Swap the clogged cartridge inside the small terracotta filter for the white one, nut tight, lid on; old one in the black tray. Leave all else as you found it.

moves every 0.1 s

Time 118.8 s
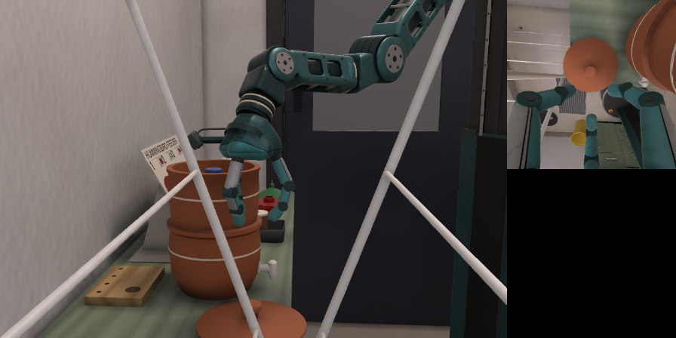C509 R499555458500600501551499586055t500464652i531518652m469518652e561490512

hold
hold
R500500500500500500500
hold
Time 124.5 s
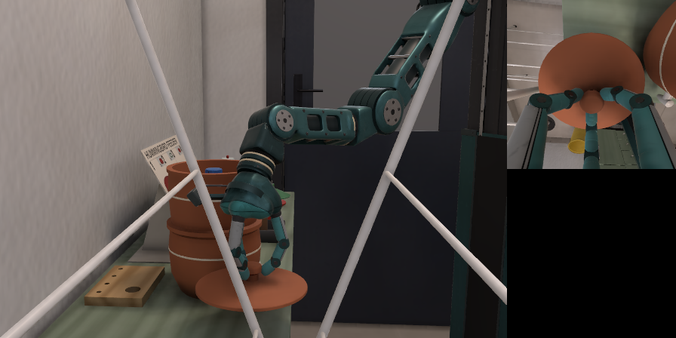C509 R499575457499600500550501587029t500478652i520512652m480512651e561516512

R500452499500498500500
R500452499
R501451499500499500500
R502451499500498500500
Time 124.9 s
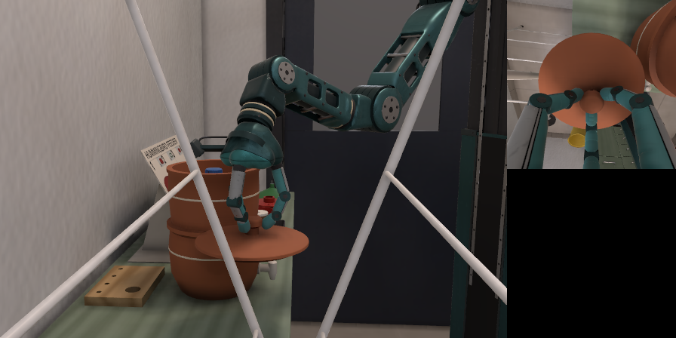C509 R499557457499600500548501588029t500478652i520512652m480512651e560514512

R502452500500498500500
R502452501
R501452503500499500500
R501452506
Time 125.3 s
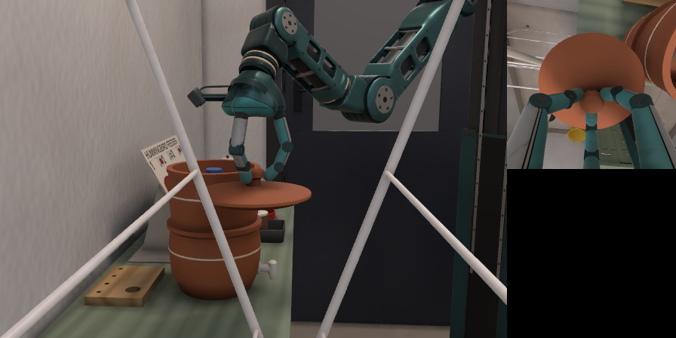C509 R500535458499600499546501589029t500478652i520512652m480512651e556509509

R499453515
R495455526500501500500
R490462537500503499500
R485472545500504499500
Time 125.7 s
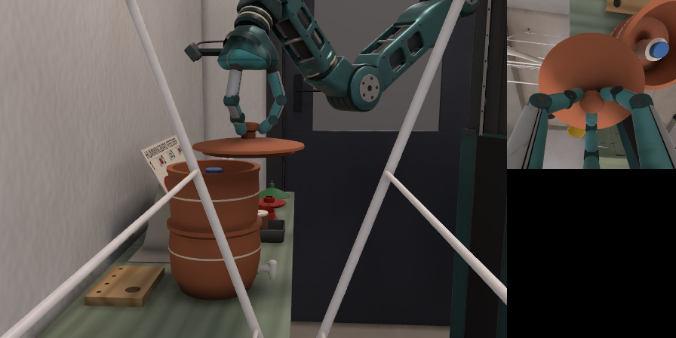C509 R497518470499600499549501587029t500478652i520512652m480512651e550504511

R481481549500504500500
R479489550500505500500
R477496550501506499500
R476503549501505499500
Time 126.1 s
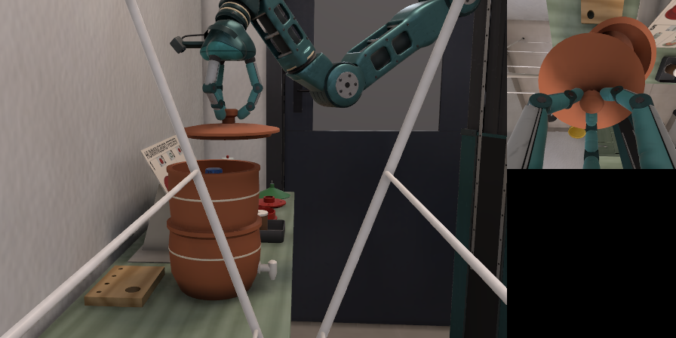C509 R487515492500600500555500583029t500478652i520512652m480512651e543503522

R478512543500505500500
R481522534500504500500
R487527523501503500500
R495524510
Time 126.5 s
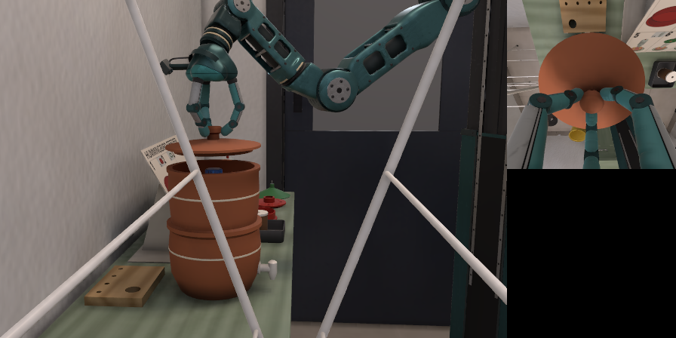C509 R480525506500600500560500580029t500478652i520512652m480512651e542505532

R499516501
R501506499
hold
hold
